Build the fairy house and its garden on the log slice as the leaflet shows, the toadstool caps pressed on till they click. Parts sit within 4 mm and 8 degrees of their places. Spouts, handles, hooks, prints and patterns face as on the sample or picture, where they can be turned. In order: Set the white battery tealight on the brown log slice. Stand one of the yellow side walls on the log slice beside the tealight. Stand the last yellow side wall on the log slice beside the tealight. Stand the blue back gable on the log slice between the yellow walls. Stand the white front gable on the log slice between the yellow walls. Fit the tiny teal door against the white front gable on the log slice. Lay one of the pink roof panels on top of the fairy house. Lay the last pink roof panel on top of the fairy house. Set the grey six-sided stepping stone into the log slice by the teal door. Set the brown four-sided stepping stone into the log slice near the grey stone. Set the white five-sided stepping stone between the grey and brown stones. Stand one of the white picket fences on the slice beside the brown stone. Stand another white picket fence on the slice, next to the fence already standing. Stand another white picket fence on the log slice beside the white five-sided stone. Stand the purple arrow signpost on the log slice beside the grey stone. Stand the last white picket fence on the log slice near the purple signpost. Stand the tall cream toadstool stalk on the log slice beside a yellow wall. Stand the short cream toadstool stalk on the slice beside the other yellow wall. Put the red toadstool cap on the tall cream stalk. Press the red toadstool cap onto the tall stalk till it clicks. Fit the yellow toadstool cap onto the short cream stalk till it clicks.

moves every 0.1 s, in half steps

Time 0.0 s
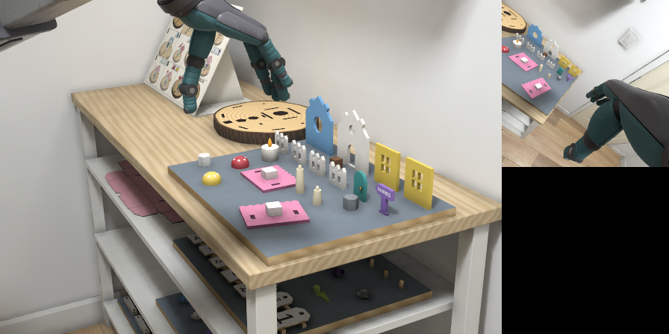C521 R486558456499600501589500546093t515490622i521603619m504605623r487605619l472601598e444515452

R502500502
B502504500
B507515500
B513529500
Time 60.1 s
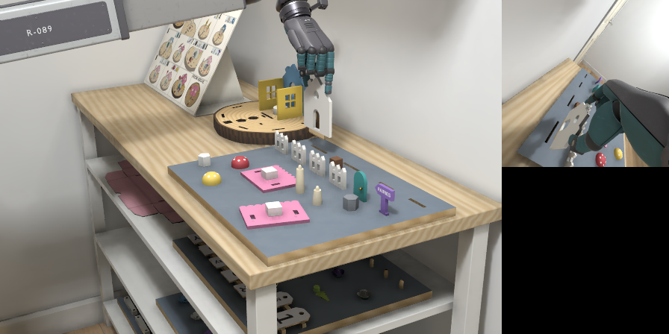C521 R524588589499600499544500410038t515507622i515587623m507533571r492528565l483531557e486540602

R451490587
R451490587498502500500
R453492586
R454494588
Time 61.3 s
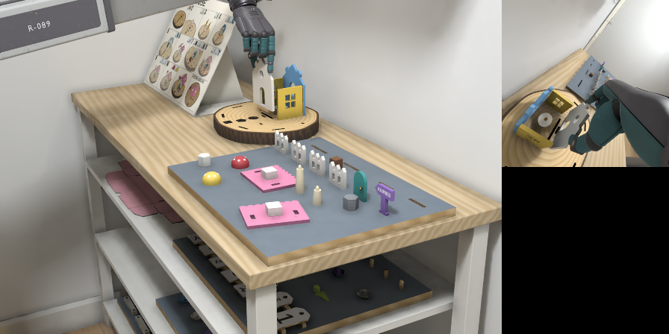C521 R498589641500600498543498410038t515507622i515587623m507533571r492528565l483531557e463541649

R508516509
R506508501
Rt502530495r500500498
hold
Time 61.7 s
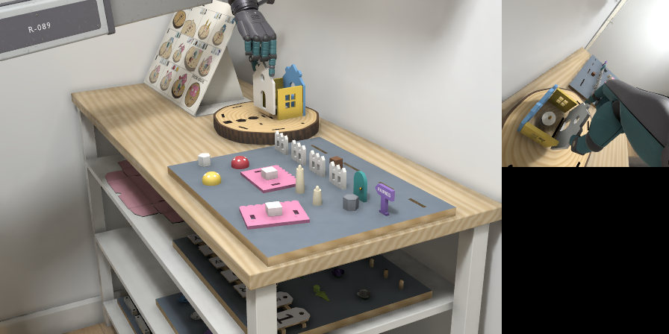C521 R499592642499600498543498410038t513507622i515587623m507533570r492529564l483531556e464543650

hold
hold
Rt504530495
R501498496
hold
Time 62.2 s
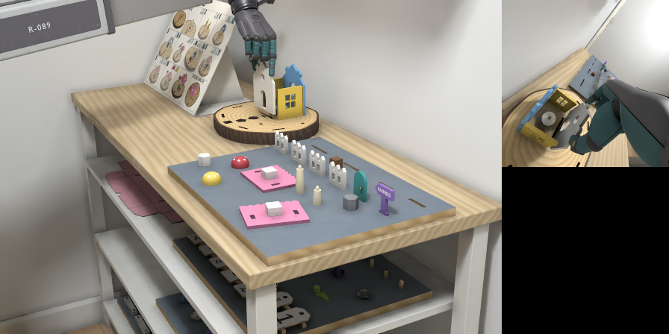C521 R499591642499600498543498410038t515507622i515587623m507533570r492529564l483531556e464543650

R502500498
hold
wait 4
R504500499
R509502502
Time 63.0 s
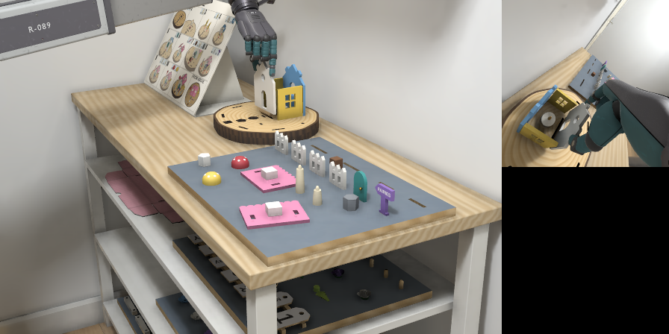C521 R499592642499600498543498410038t515507622i515587623m507533570r492529564l483531556e464543650

R511504502500498502500
R506504501
R502504500
R502506500
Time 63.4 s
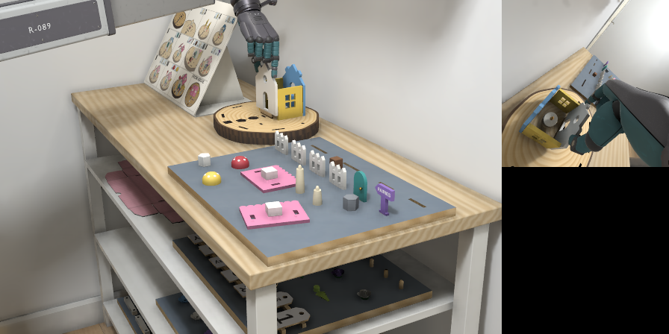C521 R500593642499600498544499410038t515507622i515587623m507533570r492529564l483531556e466544650

R502506498
R502506498
R502508498
R502510500
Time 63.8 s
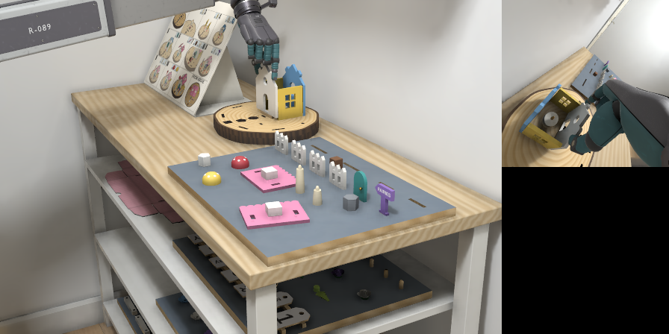C521 R500594642499600498544499410038t515507622i515587623m507533570r492529564l483531556e466545650

R502512500
R500512500
R500514500
R500514500
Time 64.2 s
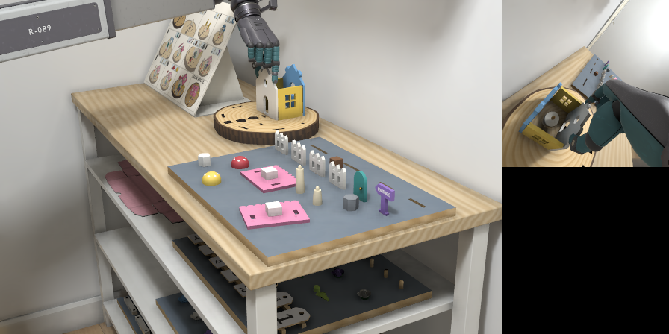C521 R500596642499600498544498410037t515507622i515587623m507533570r492529564l483531556e466547650

hold
hold
hold
R500508502500500500500
R500512502498500500500
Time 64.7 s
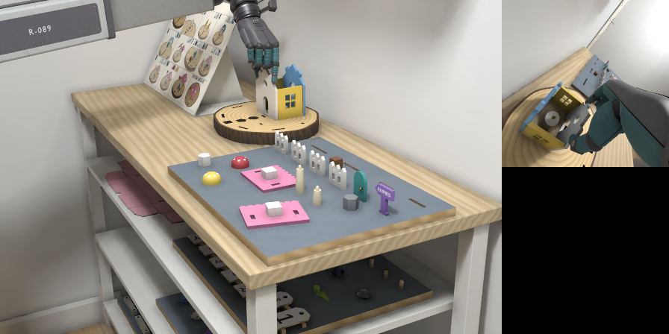C521 R500596642499600497544498410037t515507622i515587623m507533570r492529564l483531556e465547650

R500512502496500501500
R502512500
R502512500500500500500
hold
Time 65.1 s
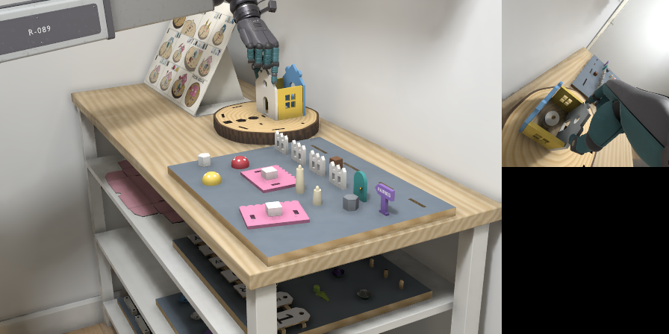C521 R500596642500600496544497410037t515507622i515587623m507533570r492529564l483531556e466548651

hold
R502510500t500515499i501485501r500500499
Rt500501500i500501500r500499500
R502508500t500499500r499500500
R502506500r500500499
R502504500t500499500i500499500r500500499
R502502498t500499500i501500500
R502500498t500495500i500504499m500500501r500500501l500500501
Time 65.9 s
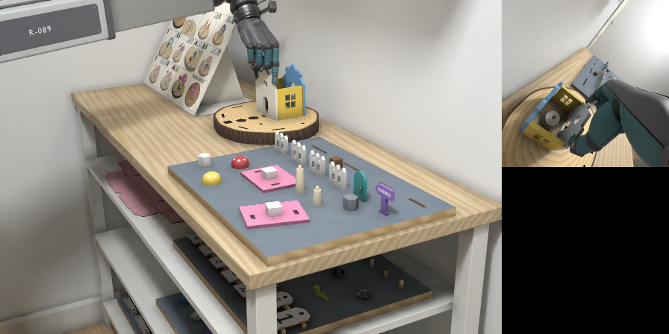C521 R500597642499600496544497410041t515505622i515589622m507533570r492528564l483530557e465548651

R502498500t500491500i500508498m500501508r500500504l500501505
R502488500t501491500m500502509r499502509l500499507
R502476498t500496500i500504499m500502509r499501506l500501509
R502462491t500501500m499502508r499501504l500500504
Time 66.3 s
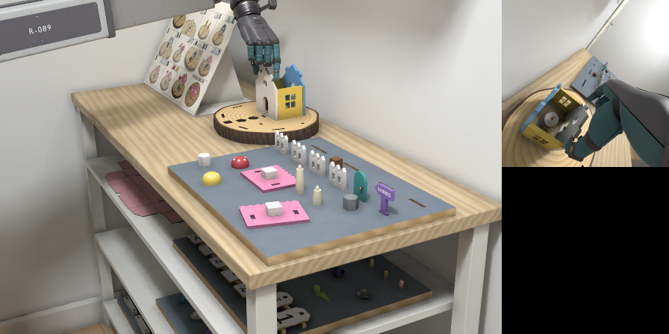C521 R500594642500600496544497410055t515496622i515597620m507534579r492529572l483530563e465545651

R505454485t500502500m499502507r500501503l500501503
R506462480m500502505r500501503l500501502
R506476478m500501503r500501503l500501502
Rr500501503l500501502
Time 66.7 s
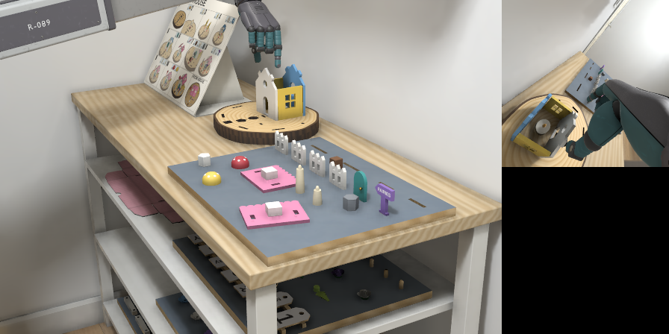C521 R501586639499600496544497410054t515497622i515597620m506536586r492530576l482531566e466538648

R503498495l500501504
hold
R502500498
R503500493t500502500i500502499
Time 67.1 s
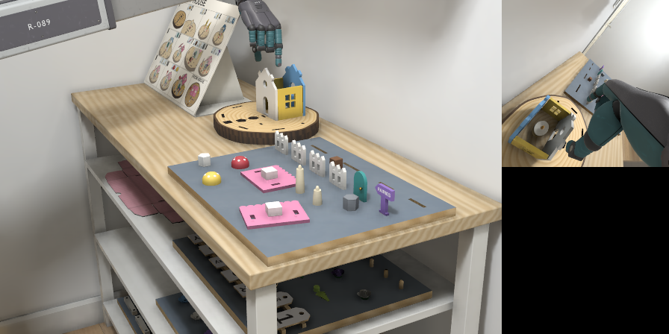C521 R501585638499600496544497410054t515497622i515597620m506536587r492531578l482532570e466538647

R506494477500496500500t500505500i500499500l500500501
R508490458502492498500t500508500i500496501
R512494443503480495500t500510500i500495502
R512502437503470493500t500511500i500496501
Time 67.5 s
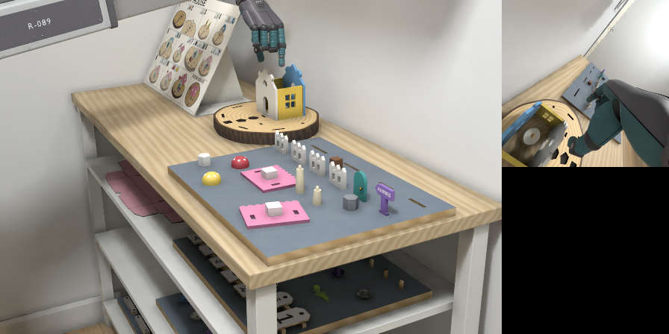C521 R503584630501600497551497414045t515505622i515594621m506536587r492531578l482532570e465537638

R512504443503466493500t500509500i500495501
R509504451502464491500i500492501
R508506456500464490500t500498500i500493501
R508506454500464490500i500493501
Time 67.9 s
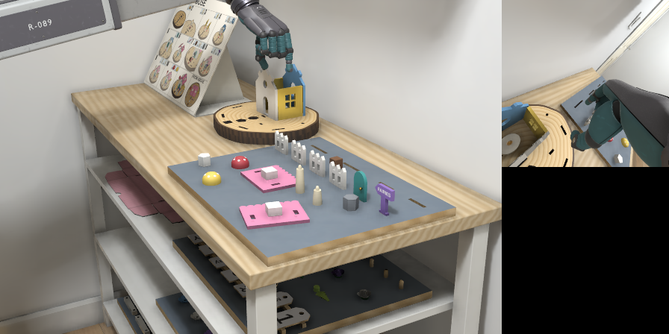C521 R505585620507600500570495428034t515513622i515588622m506536587r492531578l482532570e458539622

R510506455502464491500t500497500i500494501
R510506455500464492500t500501500
R508508456500464490500t500503500
R508508456500464488500t500502500
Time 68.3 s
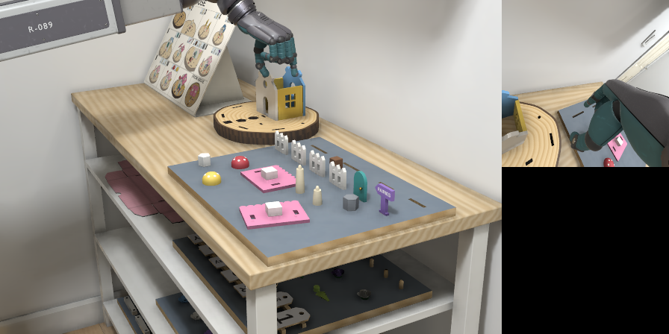C521 R507587609513599504588490454032t515512622i515581623m506536587r492531578l482532570e452542605

R510508455498464488500t500510499i500490500m500499498r500499497l501500498
R510506455498466490500t500501500i500501500m500500501r499500500l500500501
R508508456498466490500t500505499i500498500m500500499r500500499l500500501
R508508456498466488500t500501500m500501501r500500501
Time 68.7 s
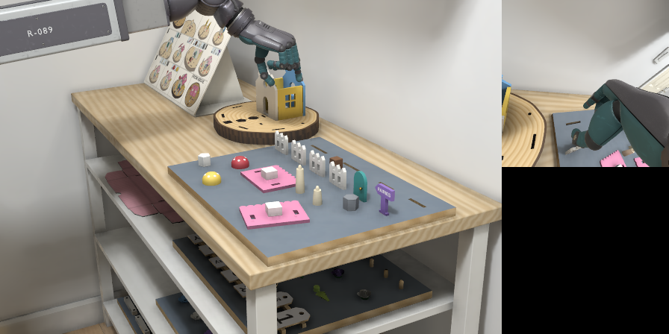C521 R509588600520598507596482479026t515516622i515578623m506536586r491531578l482532570e448546589

R510508455498466488500t500498500i500502499
R510510455496464489500i500504500m500500501
R508510458495464487500
R508510456493466487500
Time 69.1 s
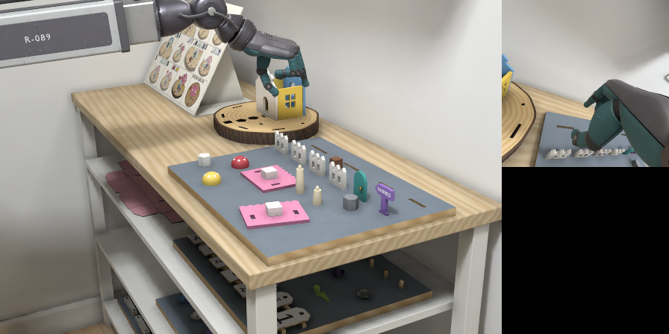C521 R511590590526596511596473506029t515515622i516581623m506536587r492531579l482532570e447551574

R510510455493466487500
R510508457493466487500
R510510457493466487500
R509510460494468489500
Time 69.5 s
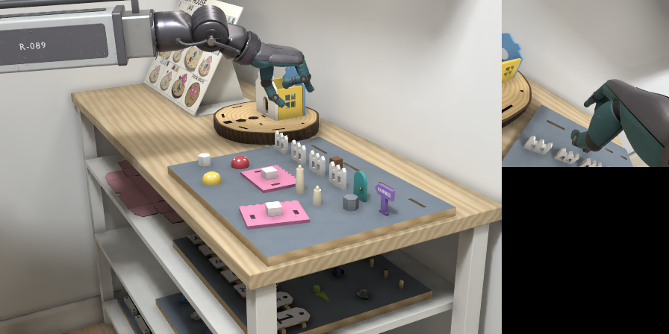C521 R513592582532594513589465529029t515515622i516581623m506536587r492531579l482532570e449555559

R506504477495480493500
R503502493
hold
hold
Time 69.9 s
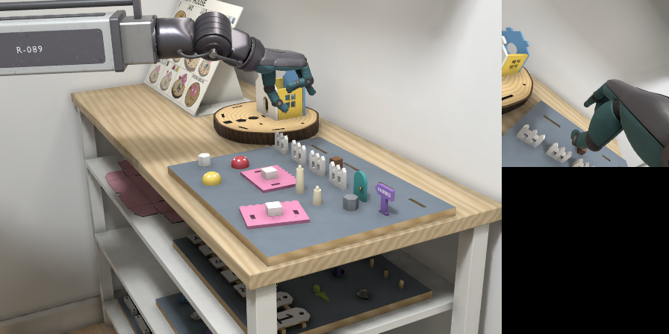C521 R514593577534593515583462540029t515515622i516581623m506536587r492531579l482532570e450556554

hold
hold
hold
R501500504
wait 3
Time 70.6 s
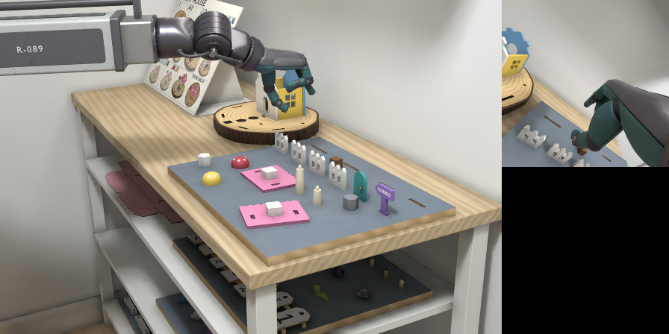C521 R514592578534593515583463540029t515515622i516581623m506536587r492531579l482532570e450556555

R506506480497486494500
R509510464493472487500
R510510455491466485500
R510510455489466486500
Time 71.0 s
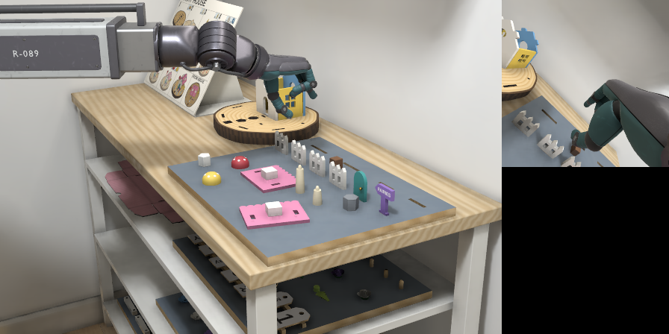C521 R515594573538591517575459552029t515515622i516581623m506536587r492531579l482532570e453559546

R510510457489468486500
R510510457489468486500
R510512457489468486500
R510512457489468484500
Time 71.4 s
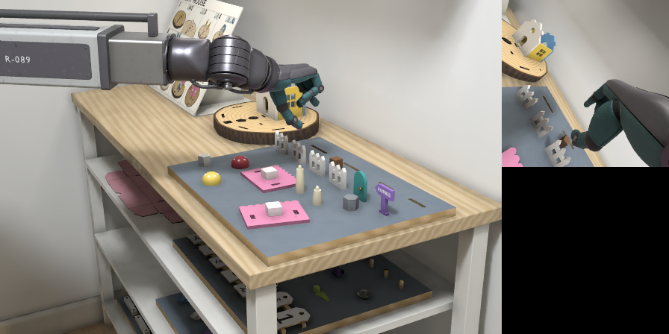C521 R517596562544587521551457574029t515515622i516581623m506536587r492531579l482532570e459562533

R510512457487468484500
R511510459487470484500
R513510459487470484500
R512512457485470485500
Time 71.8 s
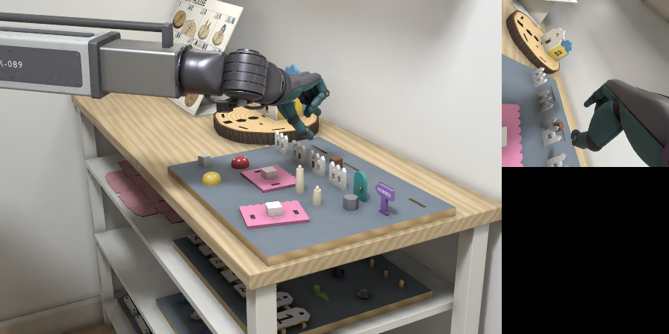C521 R520598553550583524526459588029t515515622i516581623m506536587r492531579l482532570e466564521

R510512457485470485500
R511512459485470485500
R511512459485472485500
R511512459485472485500
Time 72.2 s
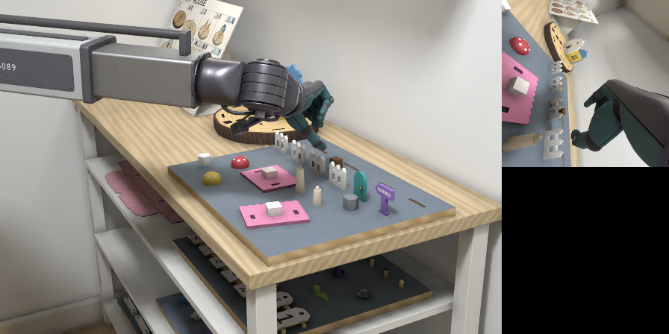C521 R522600545555579527503467594029t515515622i516581623m506536587r492531579l482532570e474565511

R511514459483472483500
R513514459483472483500
R513512459483474483500
R513512459483474483500
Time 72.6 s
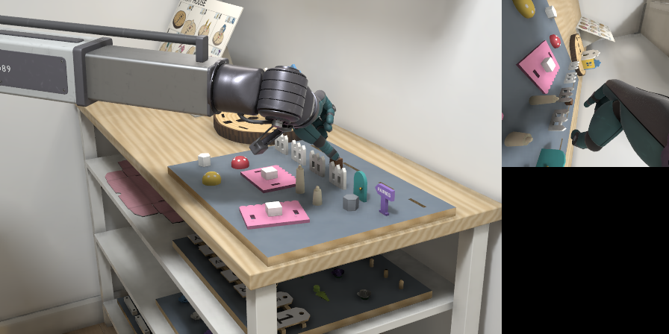C521 R525603534560574529476482595029t515515622i516581623m506536587r492531579l482532570e481566502

R516516454482474481500
R519520448483476483500
R525526450486482488500
R531532460490490492500
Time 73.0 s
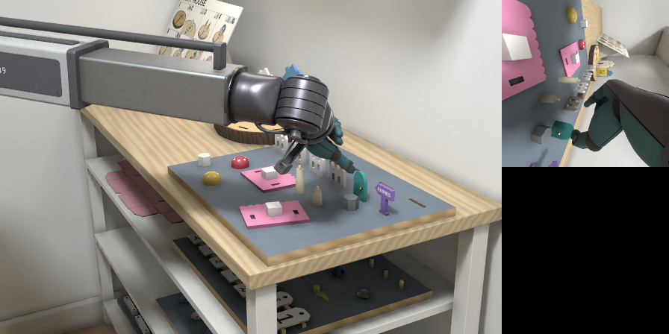C521 R528606524564570532459496591029t515515622i516581623m506536587r492531579l482532570e488568493

R525526479495496497500
R516516497
R507508505
R503502504500500500500
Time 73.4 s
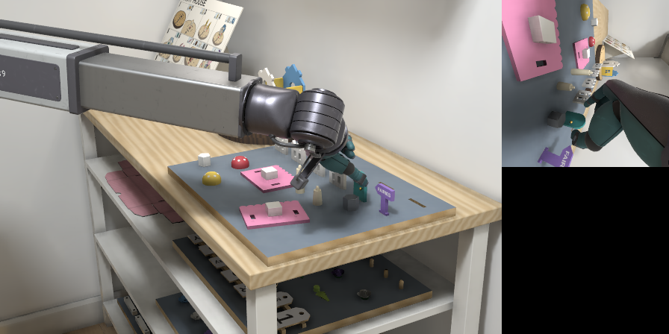C521 R533612520564570532456499590029t515515622i516581623m506536587r492531579l482532570e492571490

hold
R500500502
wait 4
R509508504t500502500
R516514507t500504500i500499500
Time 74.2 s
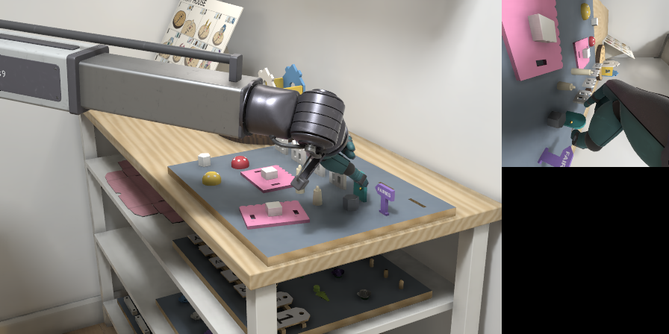C521 R533612521564570532456499590029t515515622i516581623m506536587r492531579l482532570e493572491

R516516509
R514512508
R509508506i500498500
R505506505
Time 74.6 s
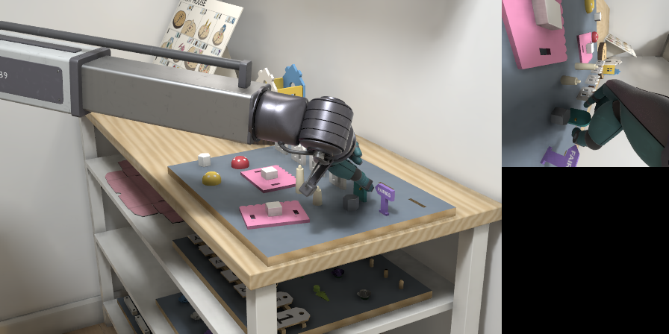C521 R536615522564570532456499590025t515518622i516580623m506536587r492531579l482532570e495574492

Rt500496500
R502500502i499498500
hold
hold
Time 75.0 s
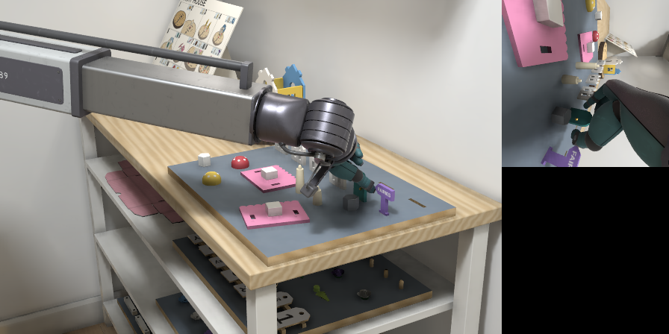C521 R536616522564570532456499590027t515515622i515577623m506536587r492531579l482532570e496574492

Ri500501500
hold
Ri500502500
Rt500502500i500504500r500500499
Rt501509499i501496500m500499498r500500497l501500498
Rt500502500i500502500m500500499r500500499l500501500
Rt500502501i499500500m500501500
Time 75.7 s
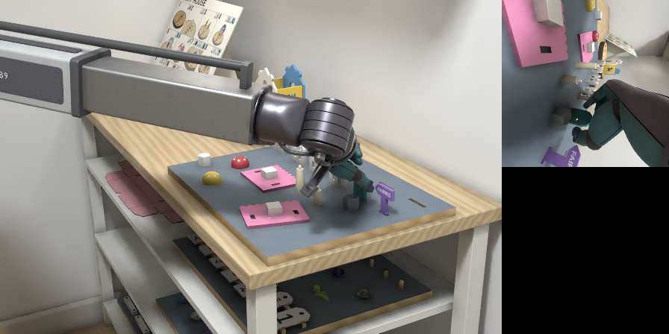C521 R536615522564570532456499590023t516519621i516578623m506536586r492531577l482532569e496574492

Rt499500501i499501500m500500501
Ri500501500m500500501
Rt500503500
Rt500505500
hold
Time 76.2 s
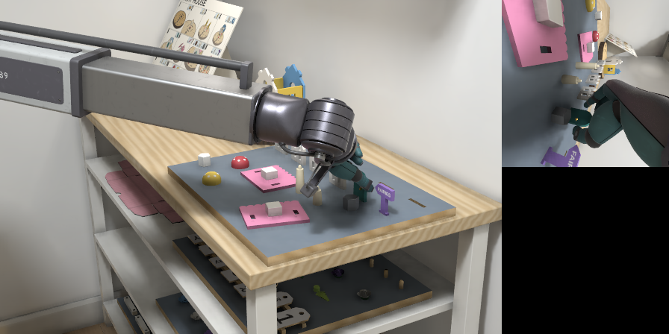C521 R536615522564570532456499590021t515522622i515580623m506536587r492531578l481533570e496574492

Rt500504500
Rt500504500i500505500
Rt500504500
Rt500504500
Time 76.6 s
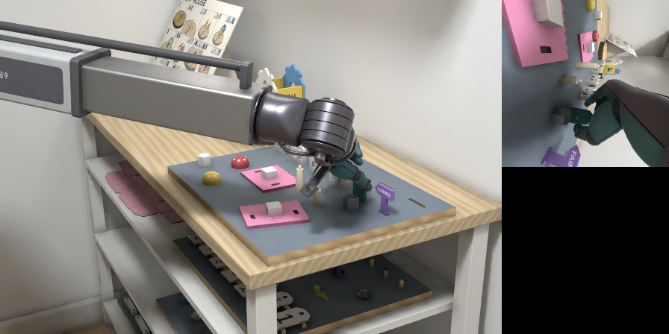C521 R536615522564570532456499590018t515527622i515584623m506536587r492531578l481533570e496574492

Rt500504500
Rt500505500
hold
Rt500504500
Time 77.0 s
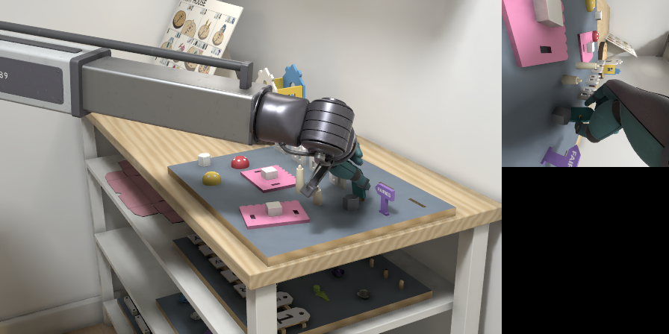C521 R536615522564570532456499590014t515532622i515585623m506536587r492531578l481533570e496574492

Rt500504500
Rt500504500
Rt500504499
hold
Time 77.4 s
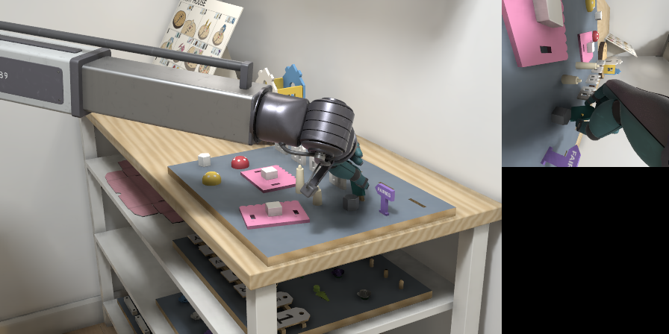C521 R536615522564570532456499590010t515535622i515585623m506536587r492531578l481533570e496574492

Rt500504498i500494501m500500499l501500500
Rt501511495i501484500m500498496r500499496l501499497
Rt502519491i501476499l502499496
R500498502t503520491m500498496r500499496
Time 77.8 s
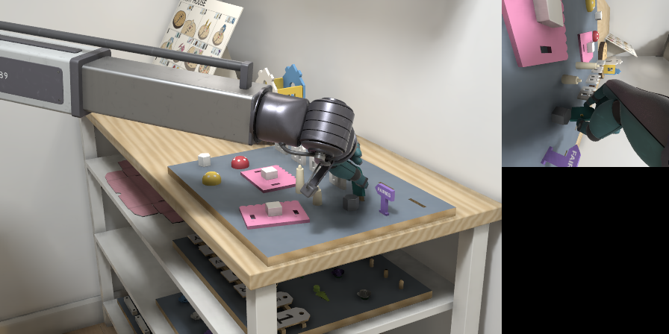C521 R536615522564570532456499590006t515537621i516580623m506535584r492530575l482532567e496574492

R500484502t503520491m500498496r500499496l502500496
R495470505m500498496r500499496l501499496
R474468523t502515494i502482496m500499496r500499496l501499496
R450474546m501499496r500499496l501499496
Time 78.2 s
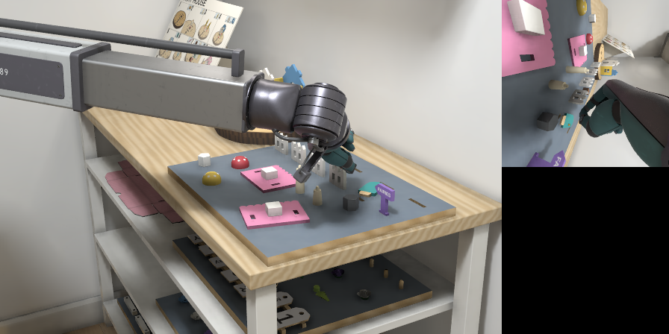C521 R532610526564570532456499590000t518551616i517560622m506535580r492529571l483531562e493570494

R450482548t497485506i499504500m500502506r499502507l499502508
R474492525t497487506i499505501
Ri499505501m500501506
hold
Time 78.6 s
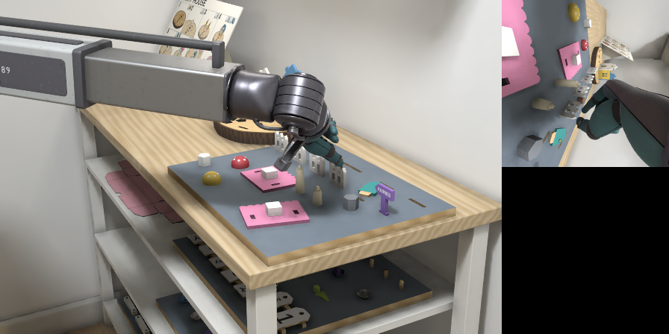C521 R527608530564570532456500590000t516538622i516565622m506536586r491531579l482532570e486568500

R500500502500500500500
Rt499500500i500499500l500500501
hold
hold
Ri500499500
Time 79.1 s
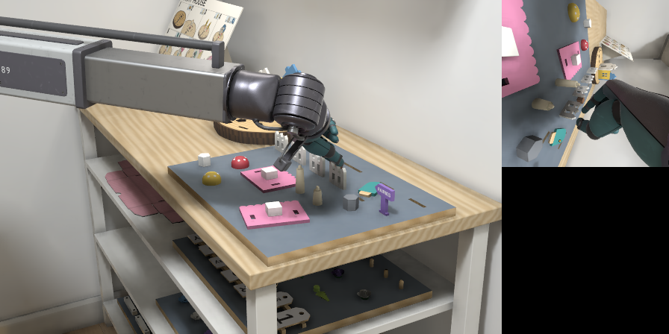C521 R527608531564570532456500590000t515538622i516565622m506536586r491531579l482532570e486568500

Ri500499500
Ri500498500
Ri501496500
Ri501495499
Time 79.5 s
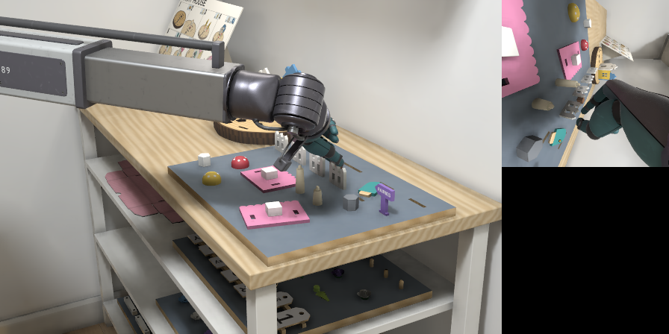C521 R527608531564570532456500590000t515538622i516561622m506536586r491531579l482532570e486568500

Ri501495499
Rt501508497i501494498m500500499r500500498l501500500
Rt500501500i499503501m500500501r500500499l500500501
Rt500499500i499506501
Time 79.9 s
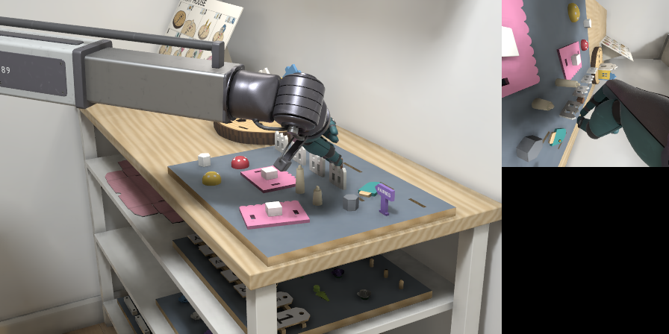C521 R527608531564570532456500590000t516541621i517557621m506536586r491531578l482532570e486568500

Rt499497501i499507502m500500501
Ri500501500
Ri500496499
Ri500497500
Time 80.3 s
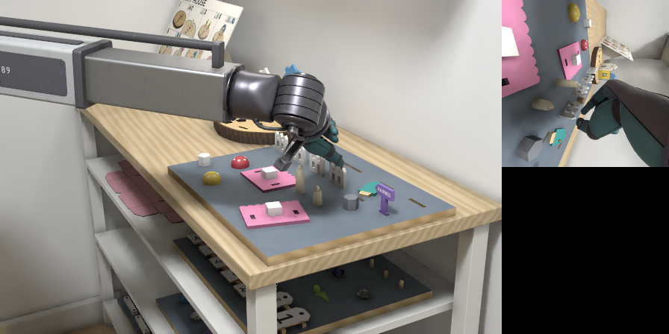C521 R527608531564570532456500590000t515538622i516561622m506536587r491532578l481532570e486568500

Ri500502501
hold
Ri499500500
Rt500497501i500503501
Rt499485503i499516501
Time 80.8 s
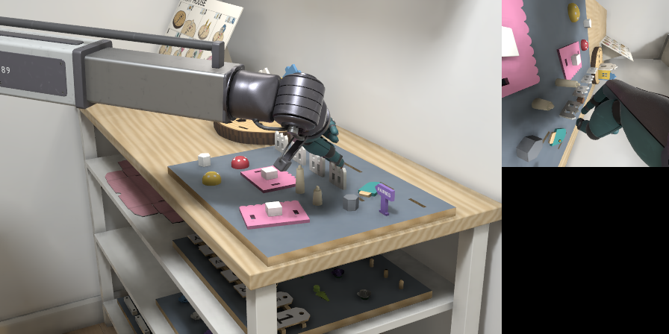C521 R527608531564570532456500590000t515536623i516564622m506536587r491532578l481532570e486568500

Rt499471503i499526500
Rt500462500i500534497
Rt501469497i501523496
Rt501481497i501515496
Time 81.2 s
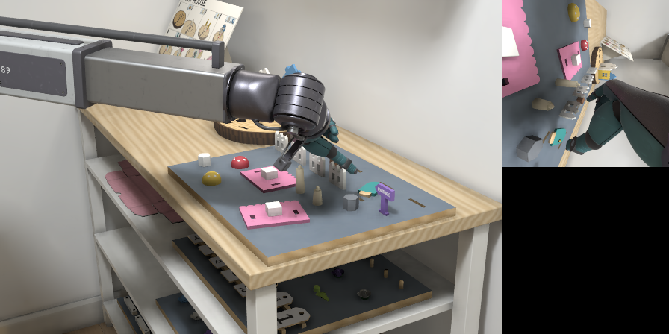C521 R527608531564570532456500590056t515497624i516598620m506536587r491532578l481532570e486568500

Rt500490498i500507498
Rt500495499
hold
Rt500500499i500499500
R504496501503504504500t500504500i500496502
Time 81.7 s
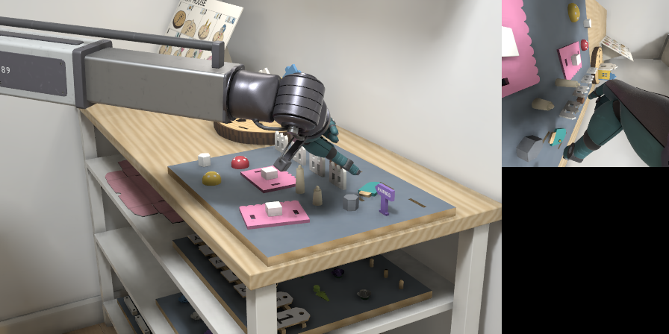C521 R527608531564570532456500590064t515490622i516603619m506536587r491532578l481532570e486568500

R508492500508510509500t500508500i500493502
R510492500511518514500t500510500i500491502
R511496502515522517500t500510499i500492502
R511498502518524519500t500510495i500493500
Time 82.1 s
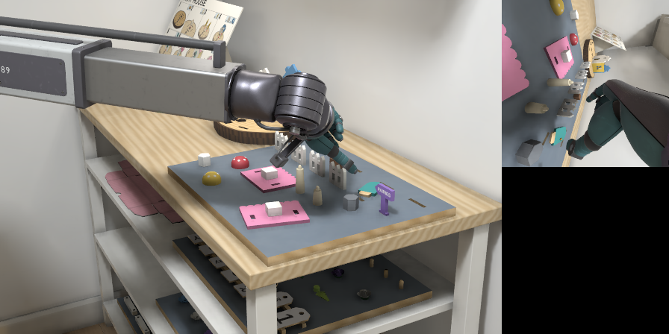C521 R529607531561573530468488594049t515501622i516594621m506536587r491532578l481532570e487568499

R511500502516526519500t500511488i500492493
R511500502516528519500t500510487i500490488
R511500502516528519500t501509489i501490485
R511502502514528518500i501490490
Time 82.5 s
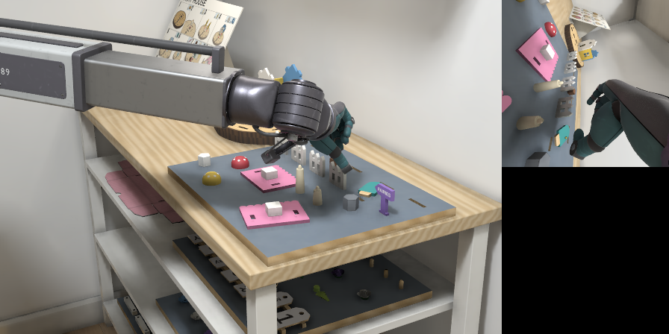C521 R531607531556578528488474596032t516513610i516583613m506536587r491532578l481532570e486570499

R509502502514528518500t500505497i500496495
R509502502514530518500t500504498i500497499
R511502502514530518500t500501500i500498499
R511502502514530518500t500504499i501494498m500499498r500499498l501500499
